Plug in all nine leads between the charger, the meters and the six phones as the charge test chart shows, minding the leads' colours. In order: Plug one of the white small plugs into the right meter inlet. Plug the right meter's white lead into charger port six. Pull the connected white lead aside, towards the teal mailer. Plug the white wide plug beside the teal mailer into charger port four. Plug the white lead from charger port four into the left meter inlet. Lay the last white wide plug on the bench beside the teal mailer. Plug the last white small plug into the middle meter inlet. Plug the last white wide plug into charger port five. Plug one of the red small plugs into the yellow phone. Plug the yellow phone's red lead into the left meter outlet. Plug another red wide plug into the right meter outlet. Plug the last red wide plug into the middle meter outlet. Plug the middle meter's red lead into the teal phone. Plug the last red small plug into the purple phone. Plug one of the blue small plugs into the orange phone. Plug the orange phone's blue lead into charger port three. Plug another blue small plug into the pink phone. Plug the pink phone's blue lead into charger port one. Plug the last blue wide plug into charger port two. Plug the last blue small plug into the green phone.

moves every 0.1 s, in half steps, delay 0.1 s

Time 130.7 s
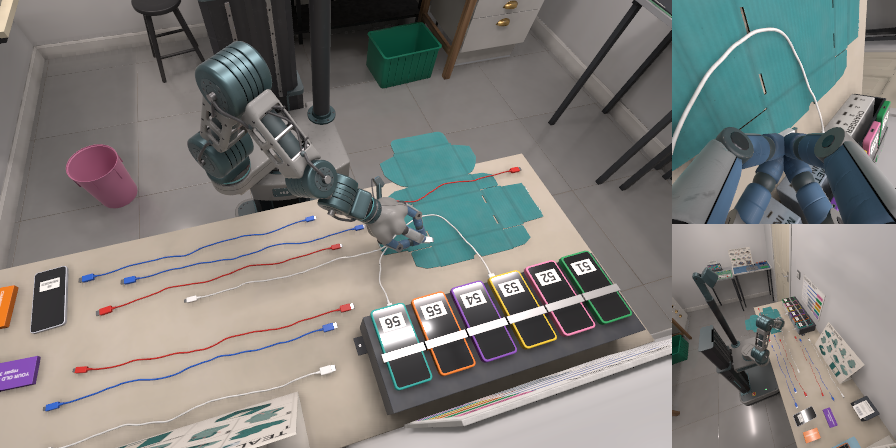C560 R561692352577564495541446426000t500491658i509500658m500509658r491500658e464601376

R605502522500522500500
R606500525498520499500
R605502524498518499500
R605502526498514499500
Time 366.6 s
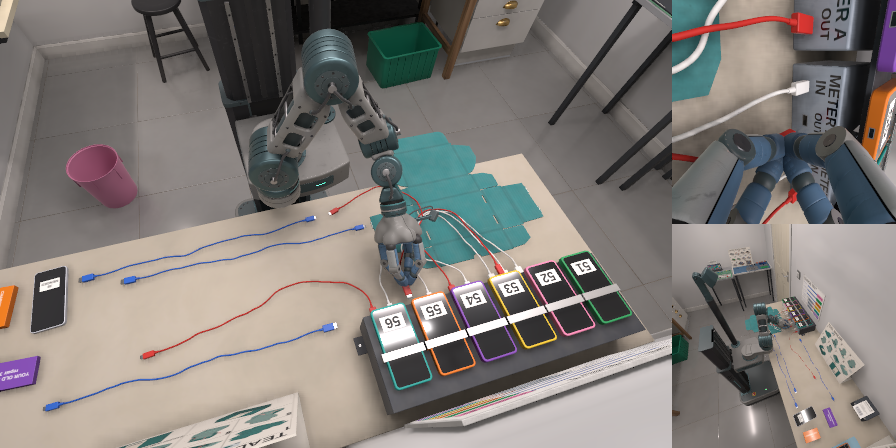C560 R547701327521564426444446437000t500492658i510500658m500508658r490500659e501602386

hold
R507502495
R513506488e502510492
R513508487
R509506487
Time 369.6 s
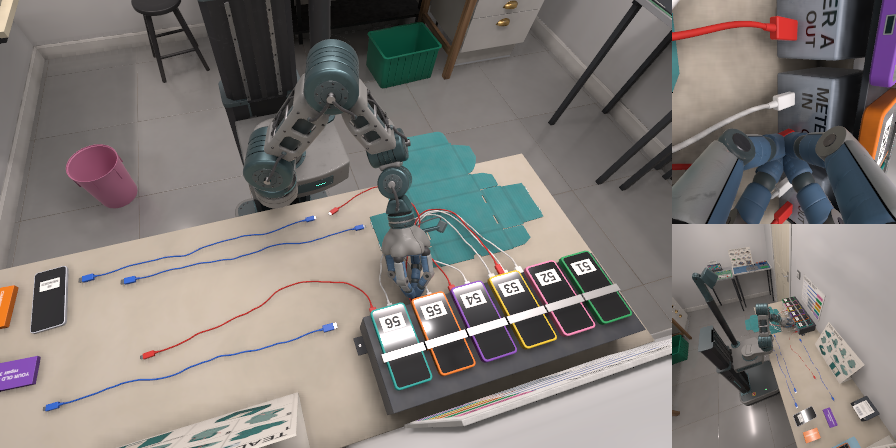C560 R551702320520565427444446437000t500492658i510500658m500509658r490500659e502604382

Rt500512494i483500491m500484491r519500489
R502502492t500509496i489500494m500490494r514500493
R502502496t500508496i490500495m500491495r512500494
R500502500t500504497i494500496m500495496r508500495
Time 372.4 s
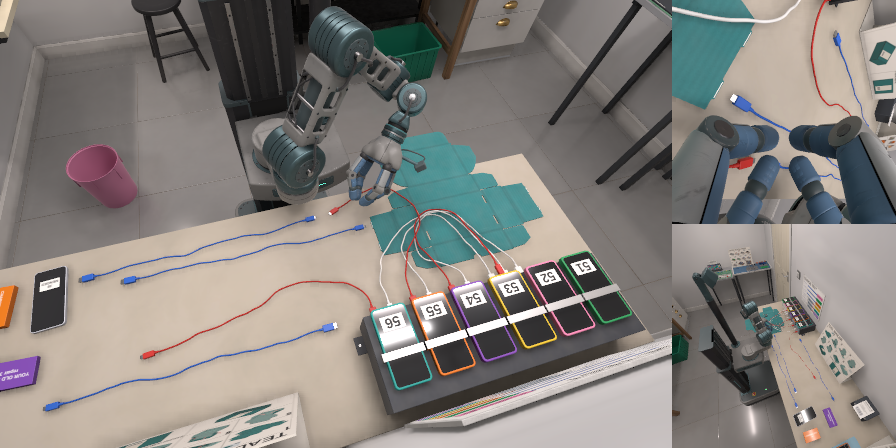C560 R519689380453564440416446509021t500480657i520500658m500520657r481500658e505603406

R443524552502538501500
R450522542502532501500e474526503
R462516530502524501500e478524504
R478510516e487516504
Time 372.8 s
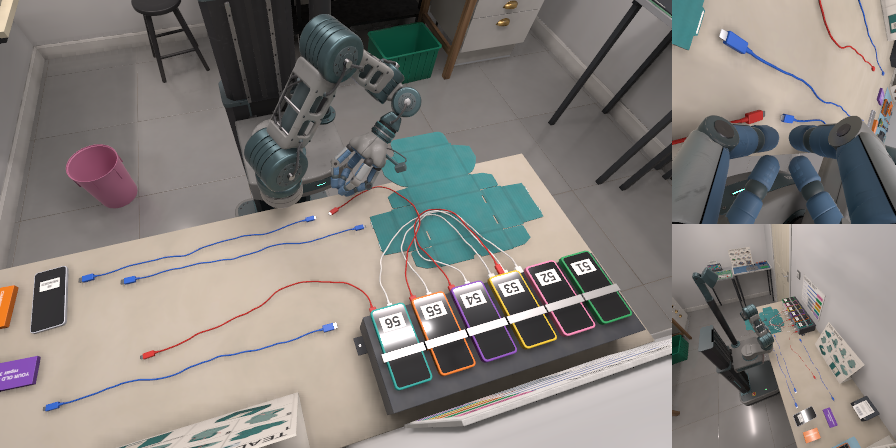C560 R508693389440564451420446527021t500480657i520500658m500520657r481500658e500608407

hold
hold
R500500500
hold
R504512493500502500500t500502499i496500498m500497499r504500498
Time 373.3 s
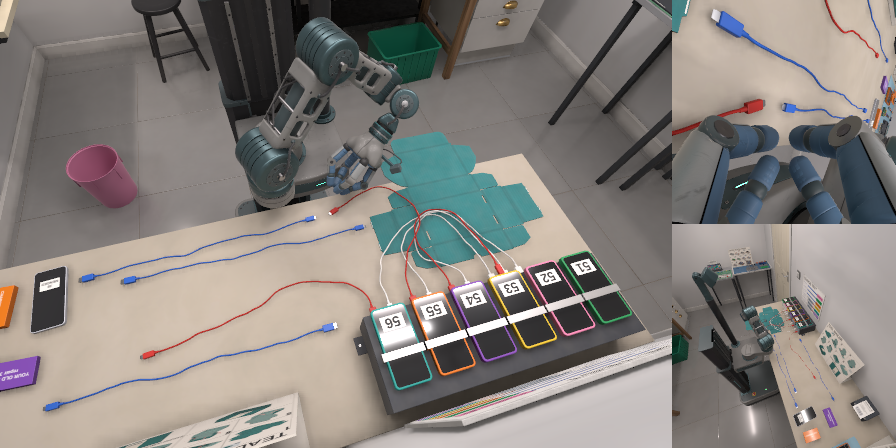C560 R507693390439564453421446528021t500480657i520500658m500520657r481500658e500609407

R506532479500504500500t500510495i483500491m500484492r517500491
R508546471500506500500t500503499i494500498m500495498r506500498
R505548471t500511495i483500491m500483491r517500491
R503542481501502498500t500511494i483500489m500482489r517500489
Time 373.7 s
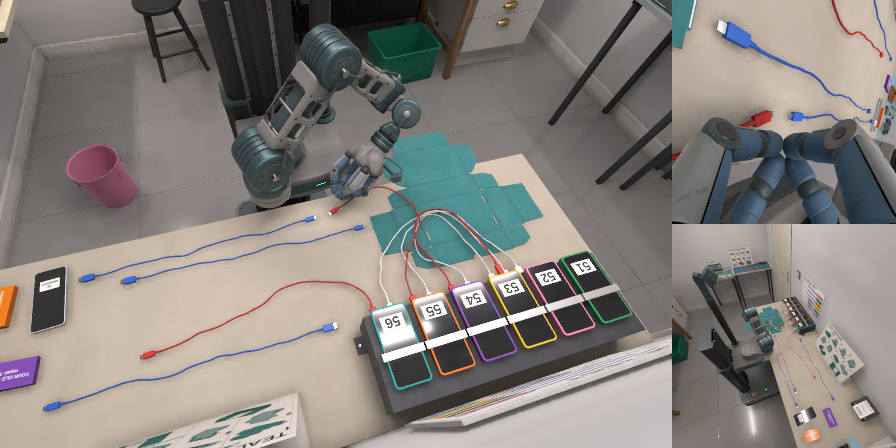C560 R508700386438564455422445530008t500486655i511500654m500513654r489500654e503614406

R498530490t500499501i500500501m500500501r500500501
R498518495t500496502i504500502m500503502r496500502
Rt500495503i506500504m500505503r494500504
Rt500499501i502500501m500501501r498500501
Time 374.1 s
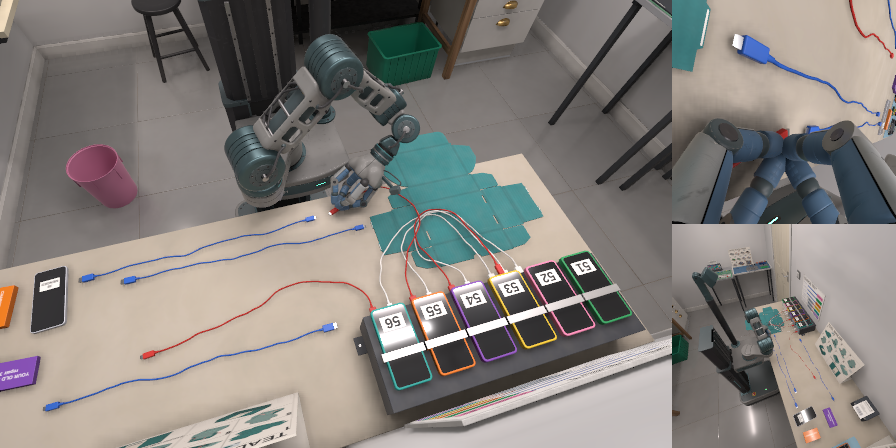C560 R508706383438564455422445531010t500485656i512500655m500514655r489500655e503617406

Rt500506497i491500495m500490495r509500495
Rt500502499i498500499m500497499r503500499
Rt500497501i504500502m500504502r496500502
Rt500498501i502500501m500501500r498500501
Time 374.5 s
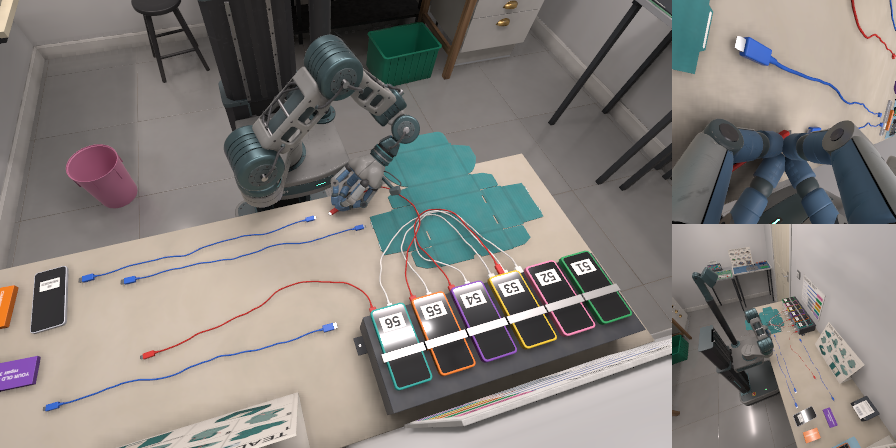C560 R508706383438564455422446530007t500486655i511500654m500513655r489500655e503617406

R500502500t500501500i498500499m500497499r502500499
Rt500507497i490500495m500489495r510500495
Rt500509496i487500493m500487493r513500493
Rt500500502i501500503m500500503r499500503
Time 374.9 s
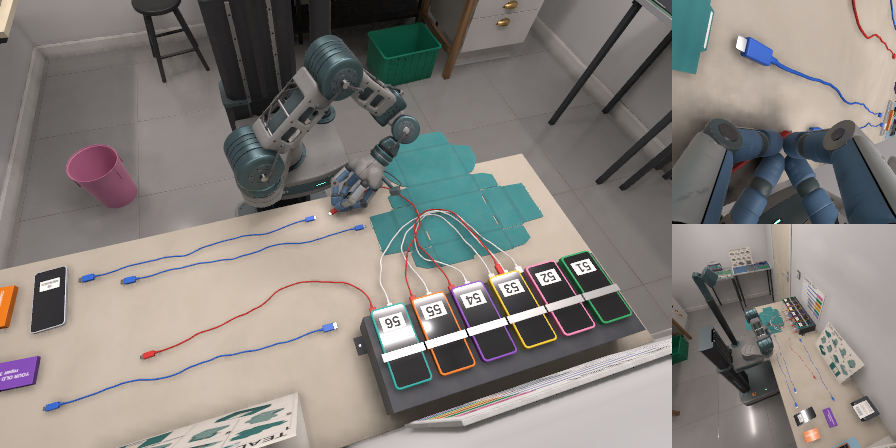C560 R508706383438564455422446530005t500487655i510500654m500511655r490500655e503617406

Rt500500502i502500503r499500503
Rt500501502i500500503m500499502r500500503
Rt500504501i497500501m500495500r504500501
Rt500505500i495500500m500494499r505500500
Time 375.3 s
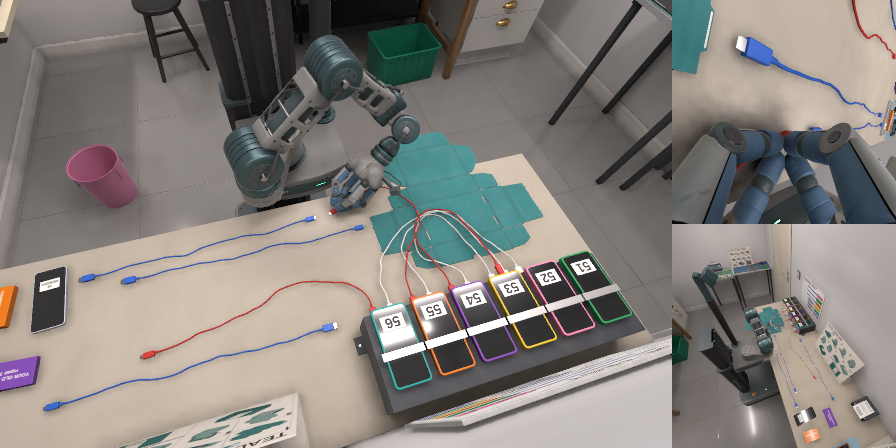C560 R508706383438564455422446530007t500487658i512500658m500513658r489500658e503617406

Rt500506499i494500499m500493499r506500499
Rt500508496i490500495m500489494r511500494
Rt500519489i474500483m500472482r528500482
Rt500529480i461500468m500459467r540500467
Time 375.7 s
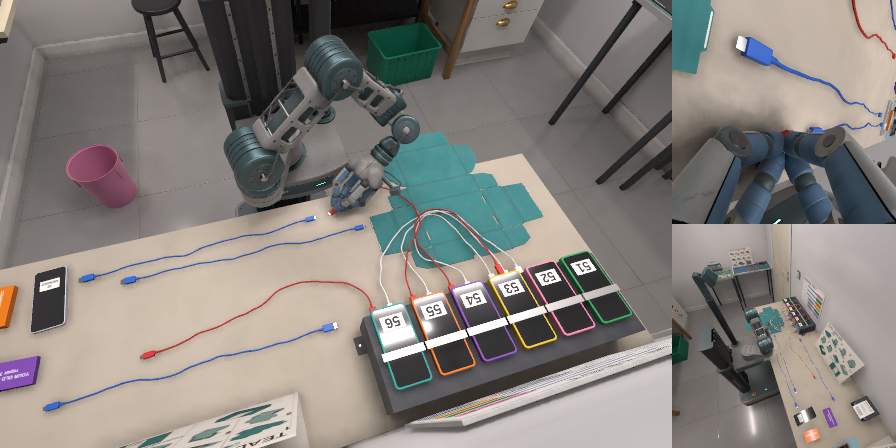C560 R508706383438564455422446530002t500489658i509500658m500511659r491500658e503617406

Rt500531478i458500464m500457463r543500463
hold
Rt500529479i460500466m500459465r541500465
hold
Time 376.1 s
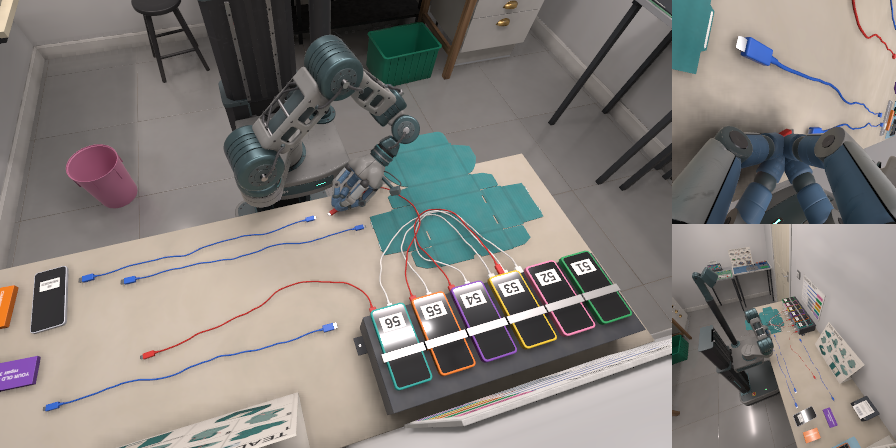C560 R508706383438564455422446530000t500491658i508500657m500510658r492500658e503617406

Ri460500465m500458464r542500464
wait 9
R500498500
R500492500
R499486502
R500480504t500529479
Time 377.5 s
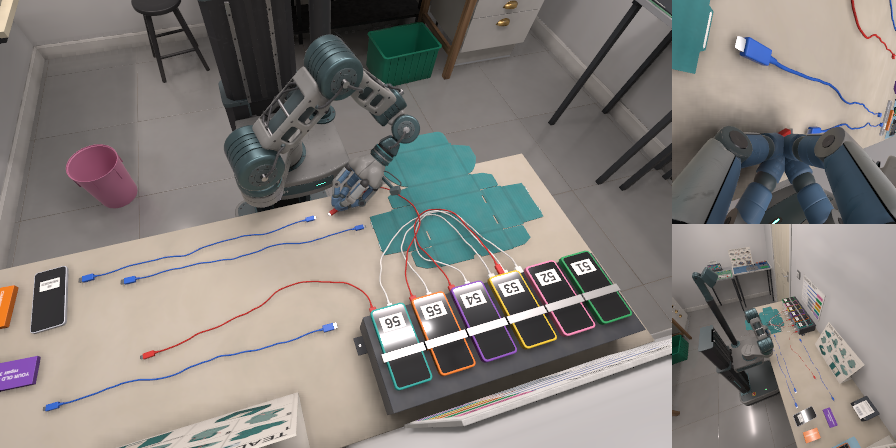C560 R508705384438564455422446530000t500491657i508500657m500509658r492500658e502616406

R502472510
R504468515
R504468518
R503480513
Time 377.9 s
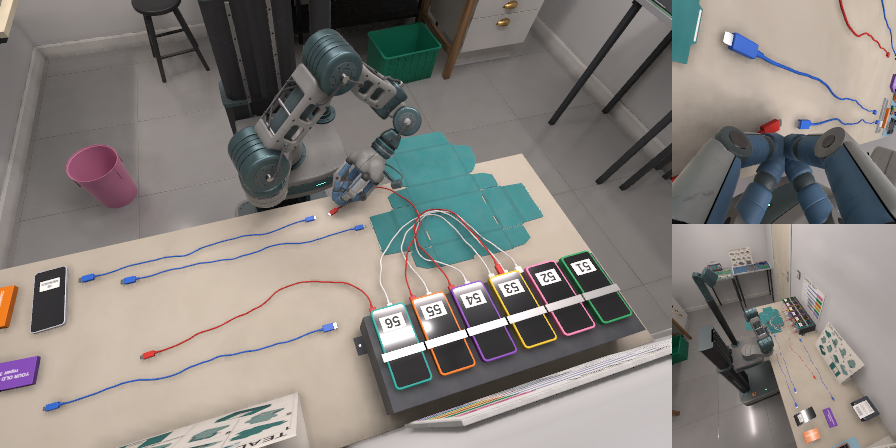C560 R509699386438565455421446530000t500491657i508500657m500509658r492500658e502612406

R500492504t500527481i462500469m500461468r539500468
Rt500521486i470500477m500468476r532500476
Rt500515490i478500484m500476483r524500483
Rt500509494i486500491m500485490r515500490
Rt500508495i488500492m500487491r512500491
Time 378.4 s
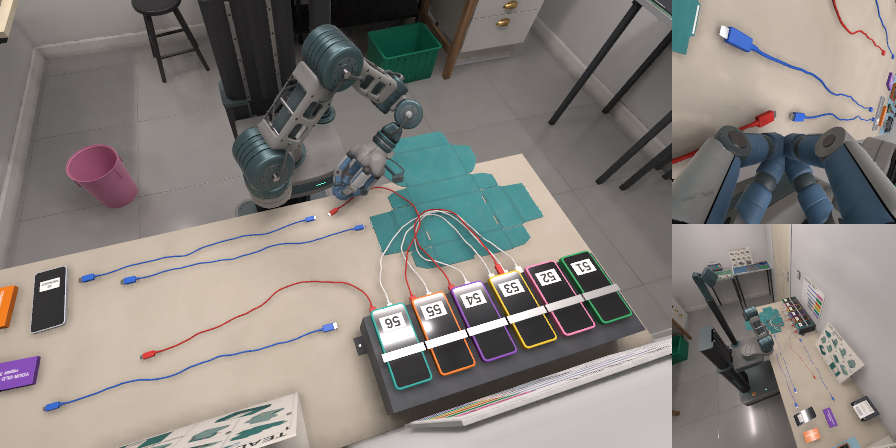C560 R509698387438564455422446530002t500489657i509500657m500511658r491500658e502612406

Rt500501497i497500496m500496495r504500495
Rt500494500i507500500m500505499r494500499
Rt500491500i510500500m500509500r490500500
Rt500493501i508500501
Rt500497501m500504501r495500501
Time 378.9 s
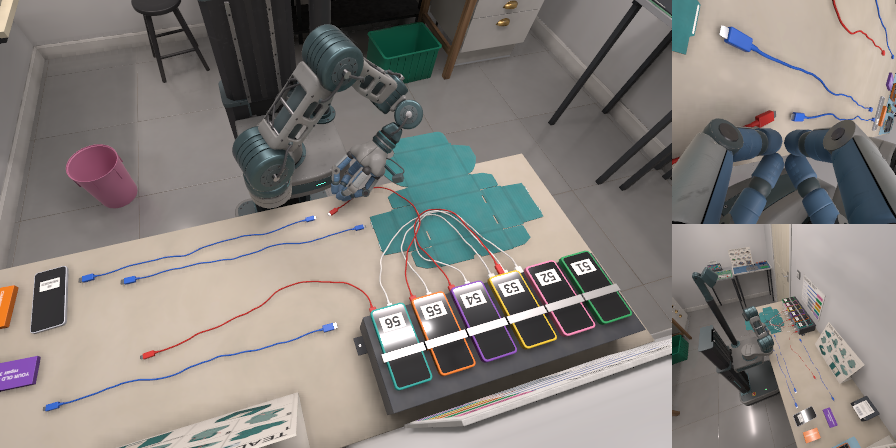C560 R509698387438564455422446530017t500481657i517500657m500518657r483500657e502612406

R498508495
R498522486500498500500t500501500i499500500m500499500
R496532482500496500500t500501500r501500500
R495534484t500501500m500499500
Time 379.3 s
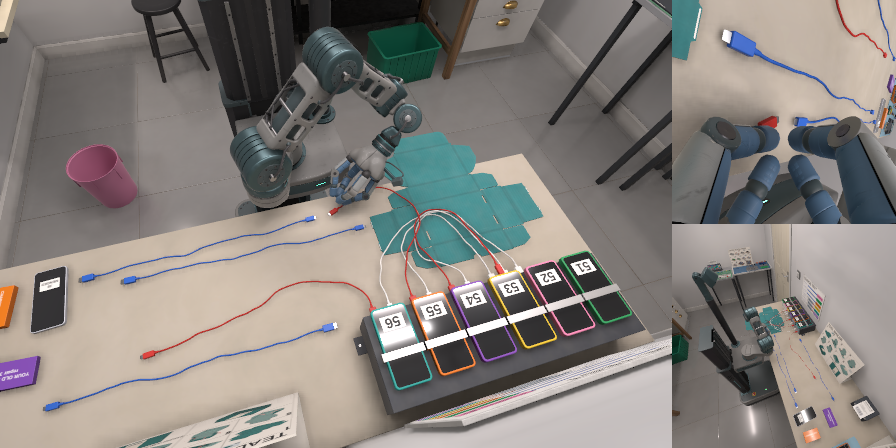C560 R509702385438564454422445529018t500481658i518500657m500519658r481500657e502614406

R495528488t500501500m500499500
R496518494t500501500m500499500r501500500
R499512497m500499500
R500506500t500501500i499500500m500499500r501500500
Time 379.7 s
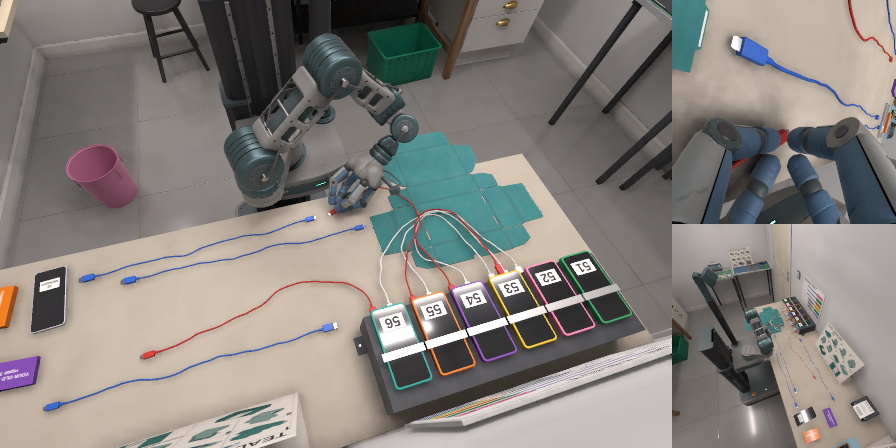C560 R508706383439564454421445529016t500483658i517500657m500518658r482500657e502616406

R500504500m500499500r501500500
hold
hold
Rt500505500i496500500m500495500r505500500
hold
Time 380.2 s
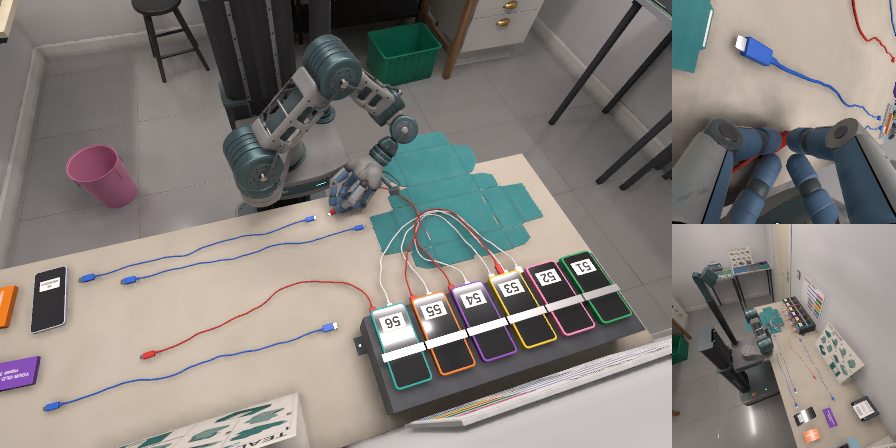C560 R508707383439564454421446529013t500484658i516500657m500516658r484500657e502617406

Rt500505500i496500500m500495500r505500500
Rt500505500i496500500m500495500r505500500
Rt500506500i495500500m500494500r505500500
Rt500506499i495500500m500494499r506500499
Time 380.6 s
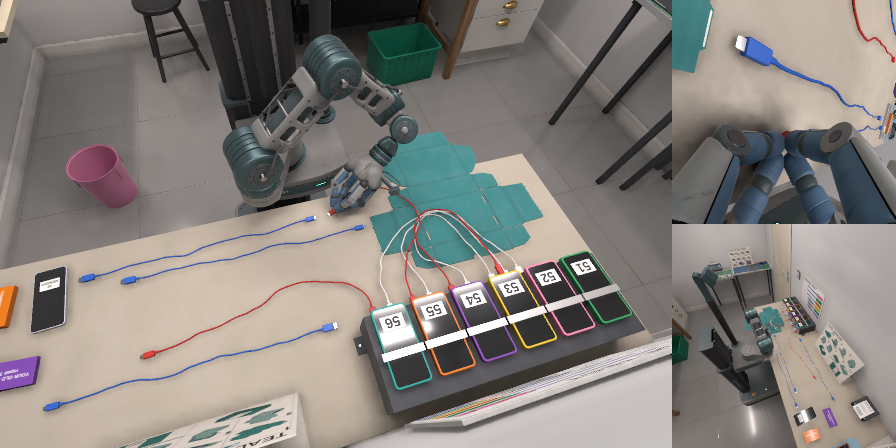C560 R508707383439564454421446529003t500490659i513500658m500512659r488500658e502617406

Ri494500499m500494499r506500499
Rt500507496i491500495m500489494r510500495
Rt500516490i477500486m500476485r523500486
Rt500518490i476500485m500474484r524500485
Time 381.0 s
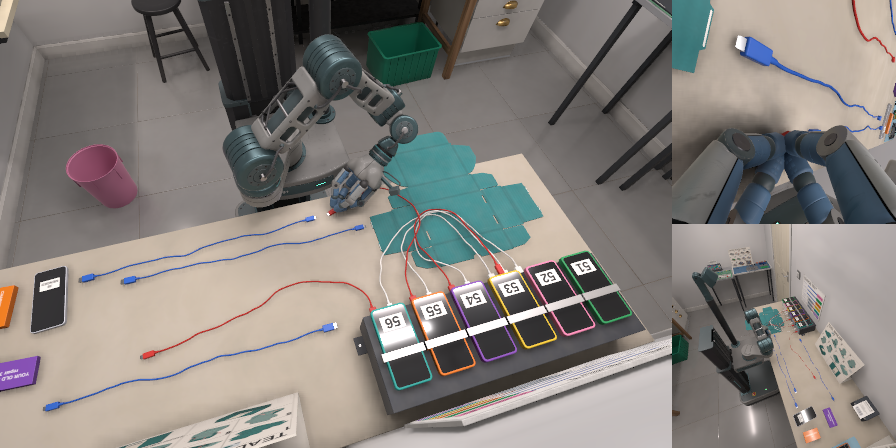C560 R508707383439564454421446529000t500492658i511500658m500510659r490500659e502617406

Rt500516491i477500486m500476485
hold
hold
hold
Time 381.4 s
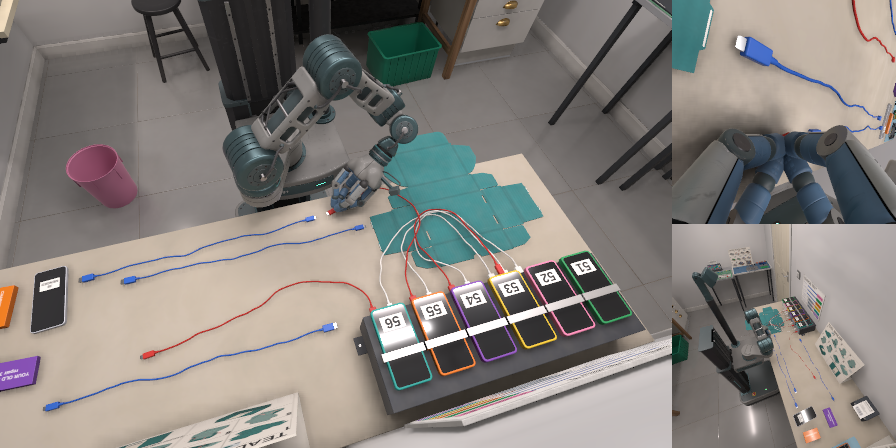C560 R508707383439564454421446529000t500492658i511500658m500509658r490500659e502617406

Rr523500485
hold
Rm500476485r524500485
Rt500517490i476500485m500475484r525500484
Rt500518489i475500484m500474483r526500483
hold
Rt500519489i474500483m500473482r527500482
Rt500519488i473500482m500472481r528500481
Rt500520487r529500480
Ri472500481m500471480
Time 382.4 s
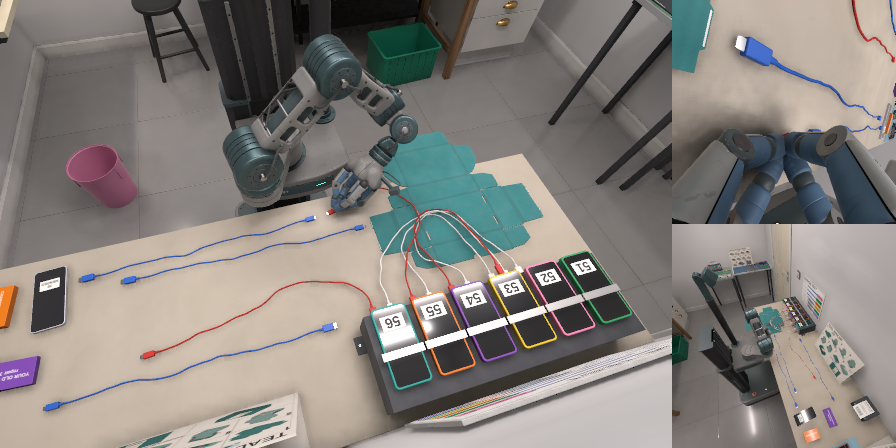C560 R508707383439564454421446529000t500492658i510500658m500509658r490500659e502617406

hold
Rt500521487i471500480m500470479r530500479
Ri470500479m500469478r531500478
Rt500522486m500469477r532500477
Ri469500478m500468477
Rt500523485i468500477m500467476r533500476
Ri468500476m500467475r534500475
Rt500524484i467500475m500466474r535500474
Rm500465473r535500473
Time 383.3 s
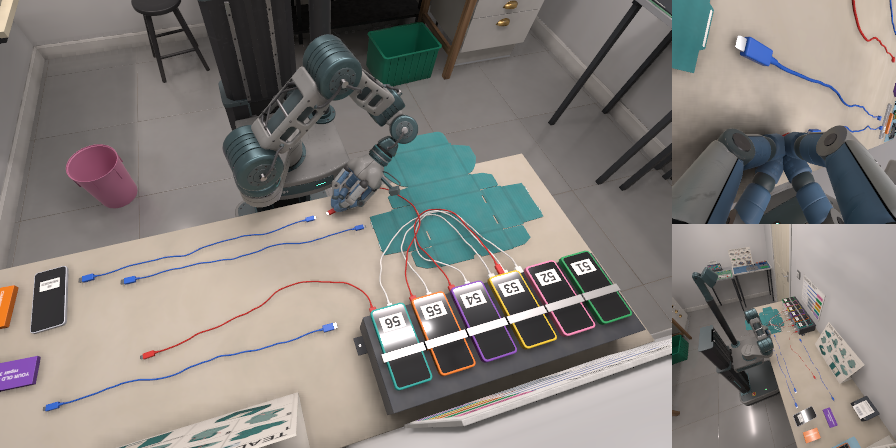C560 R508707383439564454421446529000t500492658i510500658m500509658r490500659e502617406

Rt500525483i466500474r536500472
hold
Rr535500473
Rt500516488i475500482m500475481r526500481
R500498500t500500496i494500494m500495493r506500493
Rt500489500i509500500m500510499r491500499
Rt500488501i510500500m500511500r490500500
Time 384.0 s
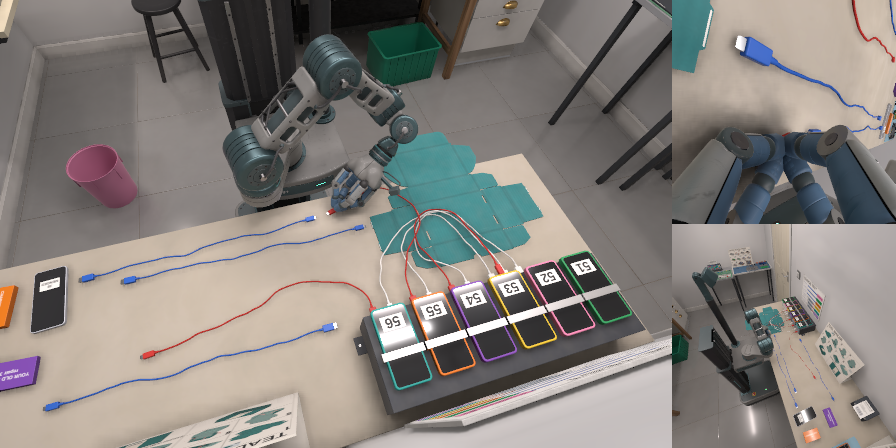C560 R508706383439564454421446529001t500490656i511500657m500510657r489500657e502617406

hold
hold
hold
Rr498500500
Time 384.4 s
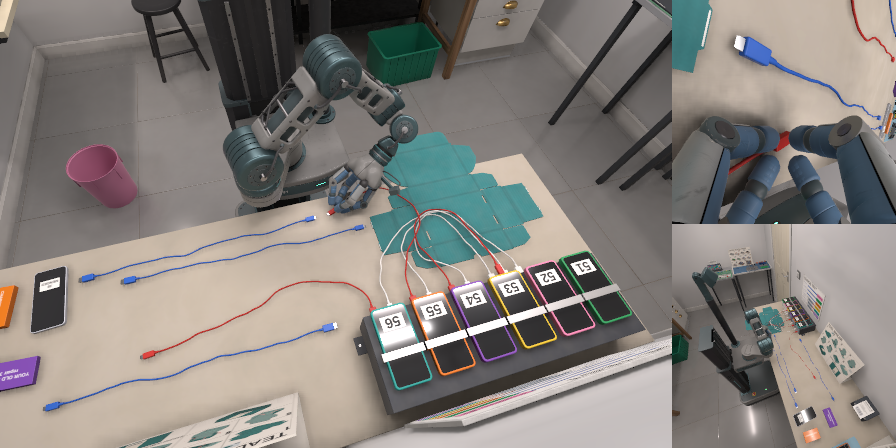C560 R508706383439564454421446529021t500481657i520500657m500520658r480500657e502617406

Rt500498500
hold
Rt500497501r498500501
Rt500498501m500499500r499500501
R500494500t500503499i494500497m500493497r505500498
R499486502t500507497i488500495m500487494r511500495
R499476506t500511495i484500492m500484492r516500492
R501468512t500498501i504500502m500505502r496500502
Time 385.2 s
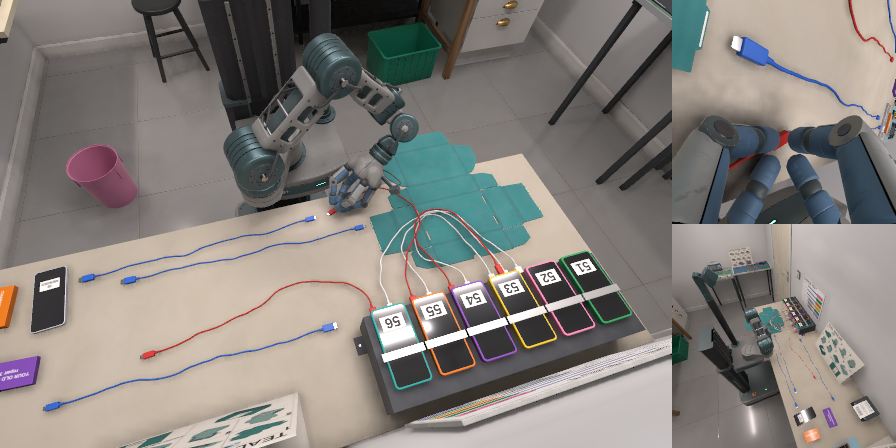C560 R508704383439565454421446529009t500485655i513500654m500512654r487500654e501615406

R500472513t500494503i508500504r492500504
R500486509
hold
hold
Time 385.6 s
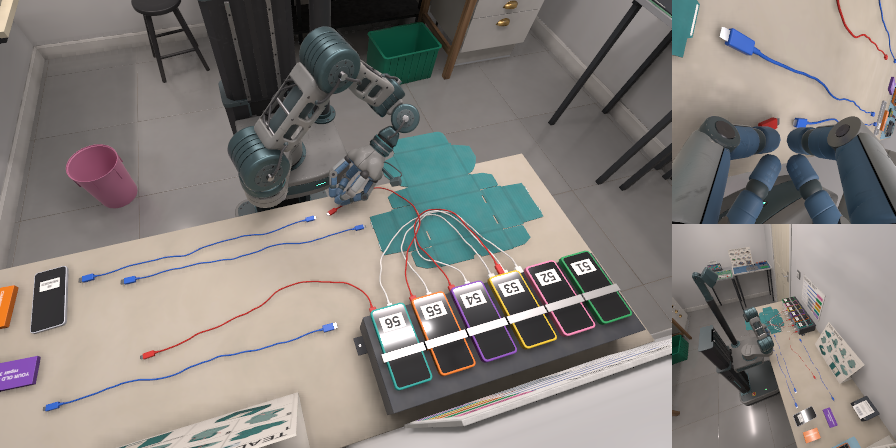C560 R508700385439565454421446529019t500481657i519500657m500519657r481500657e501613406

R500514491i499500500m500499500r501500500
R501526485t500507497i490500495m500490495r511500495
R500530487t500503500i497500500m500497500r503500500
R498524495t500508496i488500494m500488494r513500494
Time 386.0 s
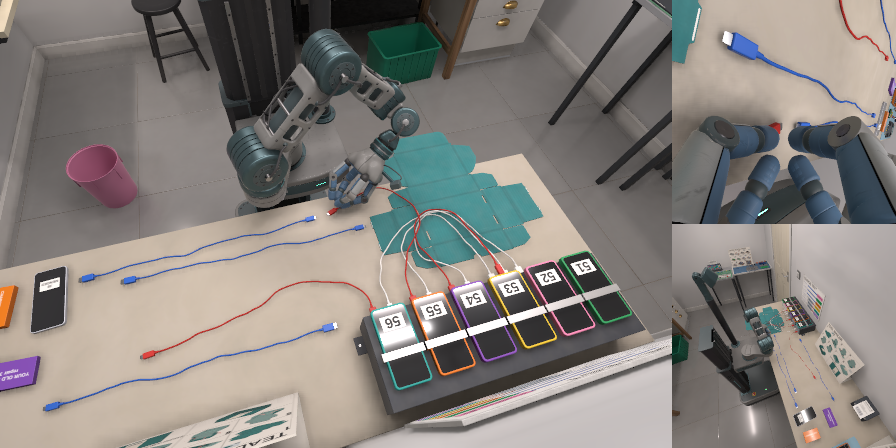C560 R508703383438564454421445529012t500484656i515500655m500515655r485500656e502615406

R498514499t500499502i503500503m500503503r497500503
R500506500t500505497i492500496m500492496r508500496
Rt500496502i505500502m500505502r495500502
R500502500t500498502i504500502m500504502r496500502
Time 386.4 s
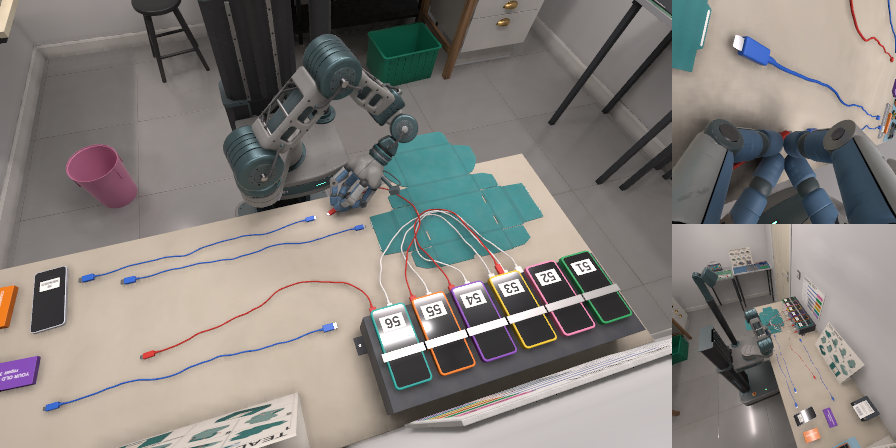C560 R508706383439564454421446529006t500487655i512500655m500512655r489500655e502617406

Rt500497502
hold
hold
R496496498500506500500
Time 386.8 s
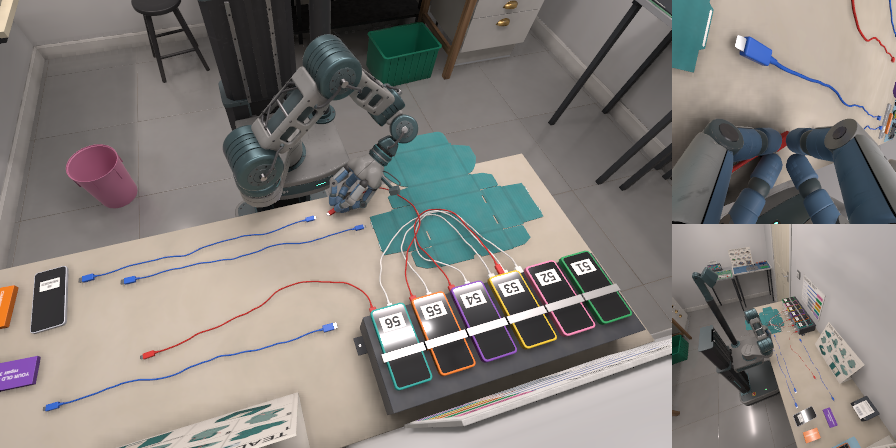C560 R508706383439564454421446529014t500484657i516500657m500517657r484500658e502617406

R496492496500510500500
R496496496500510500500
R496502498500506500500
hold
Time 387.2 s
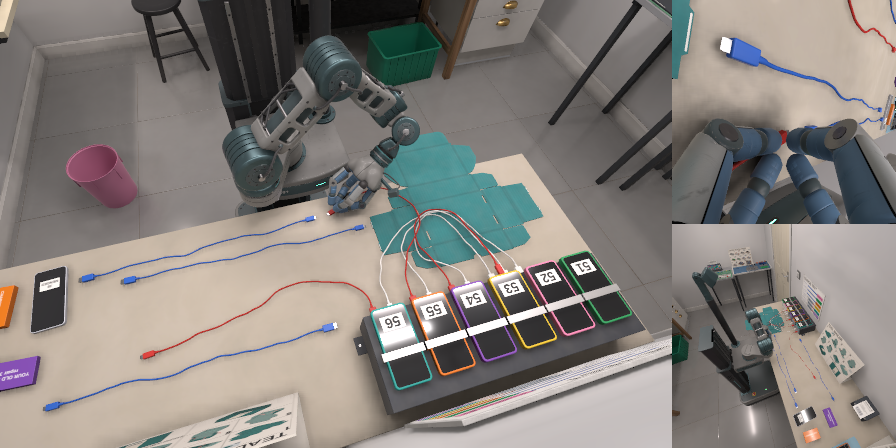C560 R507706383436564458423446534014t500484657i516500657m500517657r484500658e502617405

R500504500
hold
R500502500
hold
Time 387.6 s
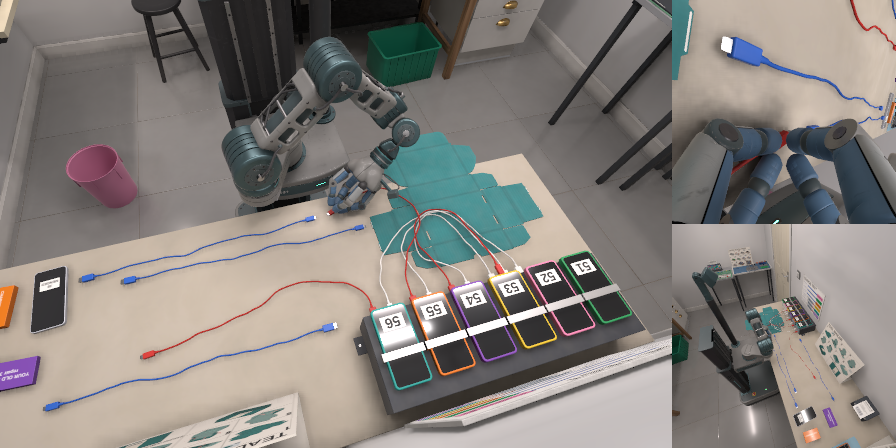C560 R507706383436564458423446534014t500484657i516500657m500517657r484500658e502617405

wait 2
R500502500t500504500i495500500m500495500r505500500
hold
Rt500505500i495500500m500495500r506500500
Rt500505500i495500500m500495500r506500500
Rt500505500i495500500m500495500r506500499
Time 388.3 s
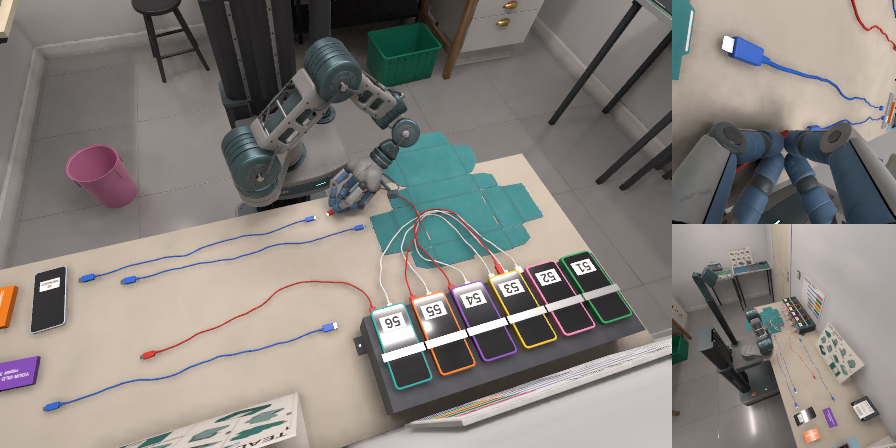C560 R507707383436564458423446534006t500488658i512500658m500513658r488500658e502617405

Rt500506500i494500500m500494500r506500499
Rt500506497i490500495m500490495r511500495
Rt500517489i474500483m500474483r527500483
Rt500520488i470500480m500470480r530500480
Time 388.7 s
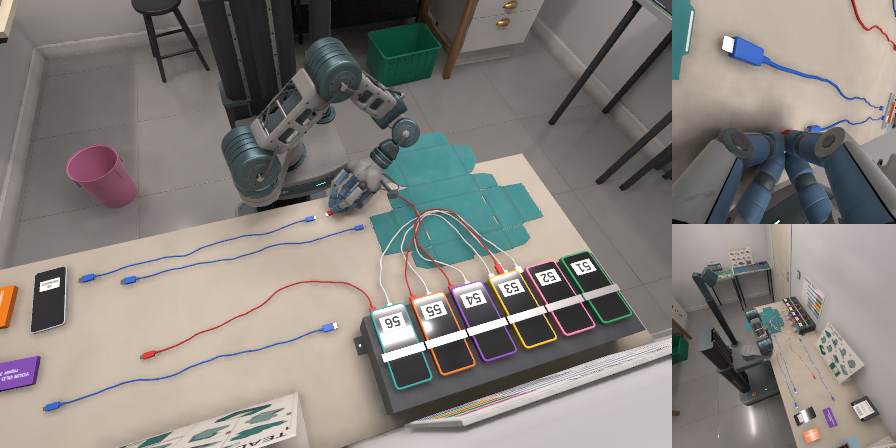C560 R507707383436564458423446534002t500490658i511500659m500511659r491500659e502617405

Rt500516491i476500485m500476485r525500485
hold
hold
Ri476500485m500476485r525500484
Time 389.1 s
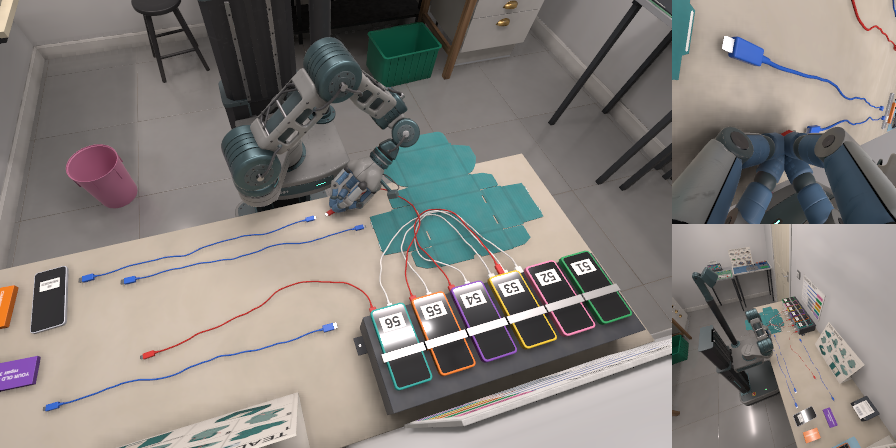C560 R507707383436564458423446534000t500491658i510500658m500510658r491500659e502617405

Rt500517490i475500484m500475484r526500483
Ri474500484m500474484r527500483
Rt500518490i474500483m500474483r528500482
Rt500519489i473500482m500473482r529500481
Ri472500481m500472481r529500480
Rt500520488i471500481m500471481r530500479
Ri470500480m500470480r531500479
Rt500521487i470500479m500470479r532500478
Ri469500478m500469478r532500477
Rt500522486r533500476
Ri468500477m500468477r534500476
Rt500523485i467500475m500467475r535500474
Ri466500475m500466475
